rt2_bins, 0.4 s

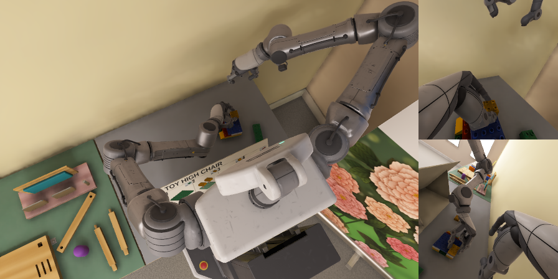R 493 -238 255, -2 2 -100, 24 97 2, 35, tips 14 15 125, 16 86 127, 7 47 80, -11 43 71. L 445 -199 72, -14 -68 -72, -98 20 0, 14, tips 15 -29 134, 17 -70 135, 7 -48 68, -11 -47 60. Base. Camera 16 186 1335, 28 -18 -94, -45 -89 4

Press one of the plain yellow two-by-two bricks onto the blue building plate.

0 128 128 128 128 128 128 169 128 128 128 128 128 128 128 128 128 128 128 128 128 128 122 128 128 128 255 130 128 128 129 127 128 128 128 128 128 128 128 128 128 128
